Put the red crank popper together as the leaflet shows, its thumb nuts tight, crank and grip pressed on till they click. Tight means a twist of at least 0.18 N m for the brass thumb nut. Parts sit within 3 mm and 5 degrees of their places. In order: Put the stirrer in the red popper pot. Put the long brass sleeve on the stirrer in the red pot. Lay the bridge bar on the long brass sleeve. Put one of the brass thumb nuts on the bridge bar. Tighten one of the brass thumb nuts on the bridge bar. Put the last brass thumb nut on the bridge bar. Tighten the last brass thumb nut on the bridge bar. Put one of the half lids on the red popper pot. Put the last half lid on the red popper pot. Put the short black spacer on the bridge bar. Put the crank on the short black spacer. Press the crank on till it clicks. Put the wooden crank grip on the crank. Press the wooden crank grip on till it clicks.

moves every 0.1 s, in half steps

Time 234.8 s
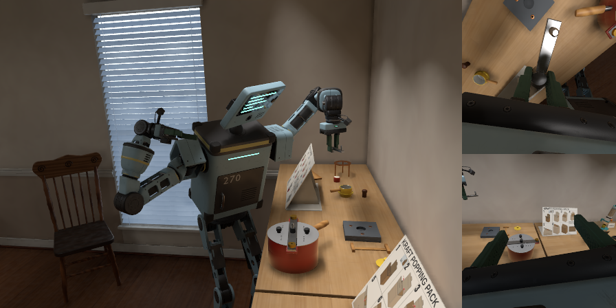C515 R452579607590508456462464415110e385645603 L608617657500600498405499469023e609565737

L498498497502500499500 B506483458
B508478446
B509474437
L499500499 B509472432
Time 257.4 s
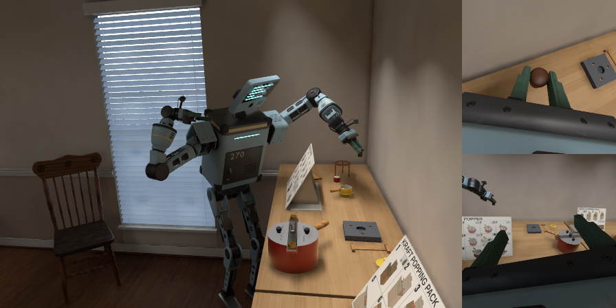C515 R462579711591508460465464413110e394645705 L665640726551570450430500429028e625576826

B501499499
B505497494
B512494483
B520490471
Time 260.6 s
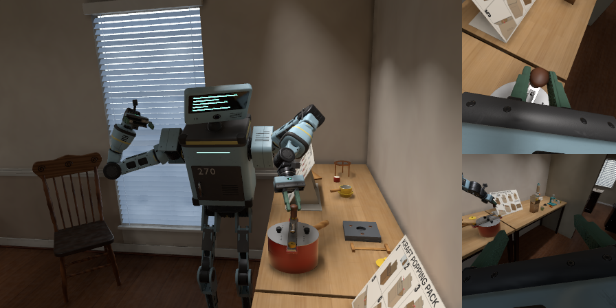C515 R387579682543508410417464457110e332645722 L548646561506570429400500492028e585577661

L496544499
L500528500
hold
hold
hold
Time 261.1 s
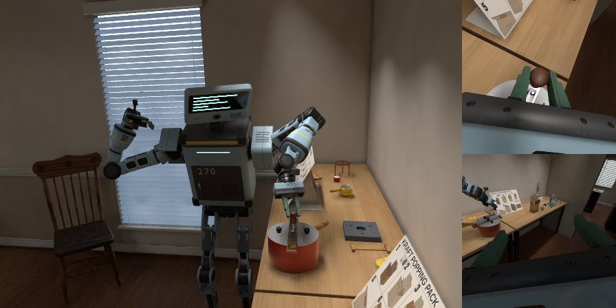C515 R387579682543508410417464457110e332645722 L548651561505570429400500492028e585579658

hold
hold
hold
L502500500
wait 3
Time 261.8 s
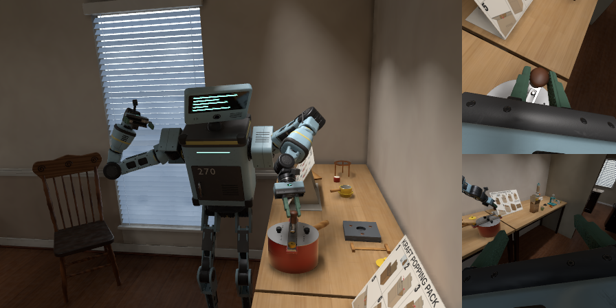C515 R387579682543508410417464457110e332645722 L548651561505570429400500492028e585579658

L498508518
L497514534
L499514527
L499514510
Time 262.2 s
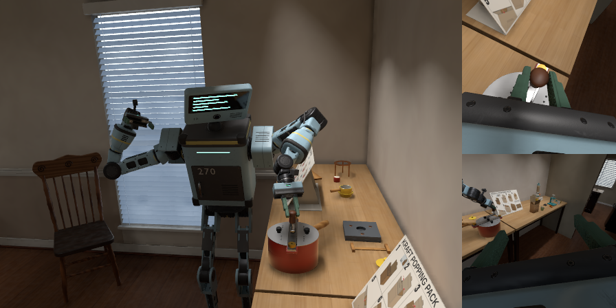C515 R387579682543508410417464457110e332645722 L548653566505570428400500492028e587580660

L500518500
L500520498
L500512500
hold
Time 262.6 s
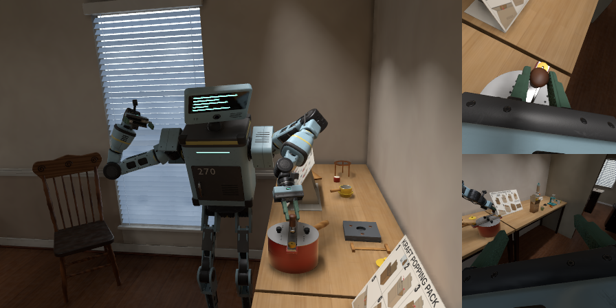C515 R387579681543508410417464457110e332645722 L548656566505570429400500492028e587582659

hold
L500500500
L500502500
L500510500
L500518500
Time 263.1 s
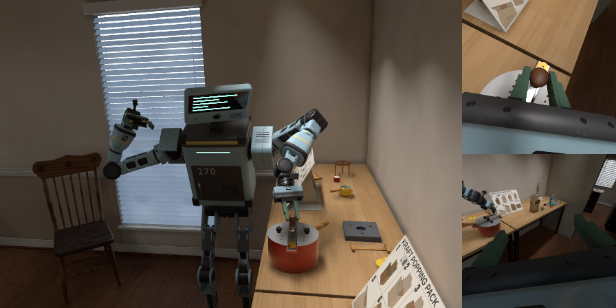C515 R387579682543508410417464457110e332645722 L548657566505570429400500492028e588582659

L500522500
L500520500
L500512500
hold
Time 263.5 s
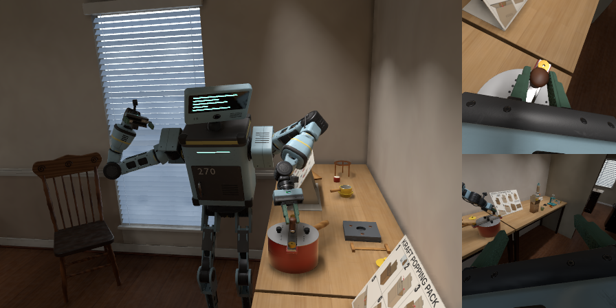C515 R387579682543508410417464457110e332645722 L548660566506569428400500492028e588584658

hold
L500506500
L500502500502500500516
L500500500
